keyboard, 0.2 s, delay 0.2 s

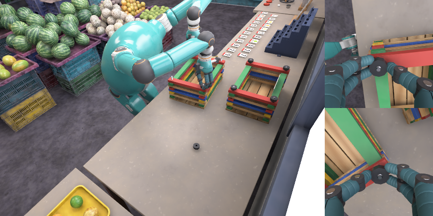R 141 632 801, -1 100 -1, 47 0 -88, 20, tips 0 -19 145, 12 17 146, -12 18 147. L 125 633 1124, -1 100 0, 76 1 -65, 19, tips 0 20 145, 12 -16 145, -12 -18 146. Base. Camera 1585, -7 69 72, 99 10 0

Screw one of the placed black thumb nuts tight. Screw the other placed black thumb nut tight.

R> d1 e20 x15 thumb 0 1 0 middle 0 -2 0 L> e24 x16 thumb 0 -4 -3 index 0 4 -2 middle 0 4 -3
